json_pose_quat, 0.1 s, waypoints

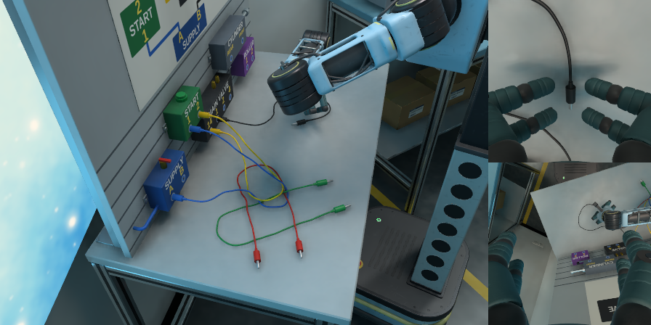R 279 -60 610, 0 0 -100, 0 100 0, 112, tips 19 -66 131, 19 66 131, -19 66 131, -19 -66 131. L 350 132 38, 4 4 -100, -75 66 0, 26, tips 18 21 109, 19 -21 109, -19 -21 109, -19 21 109. Base. Camera -96 1108 835, 43 -59 -68, -85 -53 -7
{"right": {"position": [0.279, -0.060, 0.610], "rotation": [0.001, 0.000, -1.000, 0.001], "gripper": 0.112, "thumb": [0.019, -0.066, 0.131], "index": [0.019, 0.066, 0.131], "middle": [-0.019, 0.066, 0.131], "ring": [-0.019, -0.066, 0.131]}, "left": {"position": [0.350, 0.132, 0.038], "rotation": [0.025, -0.411, 0.911, 0.012], "gripper": 0.026, "thumb": [0.018, 0.021, 0.109], "index": [0.019, -0.021, 0.109], "middle": [-0.019, -0.021, 0.109], "ring": [-0.019, 0.021, 0.109]}, "base": [0.000, 0.000, 0.000]}

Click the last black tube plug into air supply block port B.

{"right": {"position": [0.280, -0.060, 0.610]}, "left": {"position": [0.350, 0.134, 0.026], "rotation": [0.026, -0.408, 0.913, 0.013]}, "base": [0.001, 0.000, -0.001]}
